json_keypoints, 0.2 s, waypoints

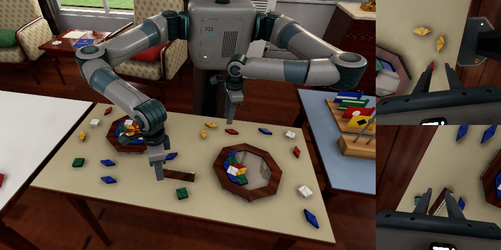R 682 -247 70, 0 0 -100, -97 -23 0, 41. L 389 35 67, 0 0 -100, -99 -11 0, 40. Base. Camera 1112 -145 695, -73 0 -68, -1 100 1
{"right": {"points": [681.9, -247.5, 189.8, 712.0, -239.9, 70.0, 652.6, -254.0, 69.7]}, "left": {"points": [389.2, 34.7, 186.7, 358.6, 31.6, 66.8, 418.6, 38.3, 66.5]}, "base": [0.0, 0.0, 0.000]}

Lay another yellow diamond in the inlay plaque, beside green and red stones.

{"right": {"points": [681.9, -317.9, 189.5, 711.4, -311.0, 69.5, 651.9, -324.7, 69.6]}, "left": {"points": [385.4, 8.2, 182.8, 354.6, 5.9, 63.0, 414.7, 11.3, 62.7]}, "base": [-0.1, 0.0, 0.000]}
